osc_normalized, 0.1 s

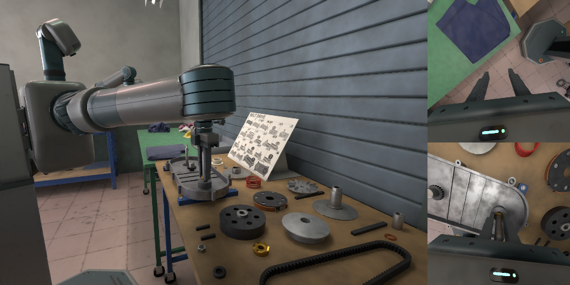R 421 -378 895, 0 0 -100, -20 -98 0, 25. L 487 380 1066, 0 0 -100, -80 -60 0, 56. Base. Camera -85 -962 1188, 67 71 -21, 73 -69 -1

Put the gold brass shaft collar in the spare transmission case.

[0.000, 0.001, -0.002, 0.010, 0.004, 0.000, 0.46, 0.000, 0.000, 0.000, 0.000, 0.000, 0.000, 0.13, 0.000, 0.000, 0.000]
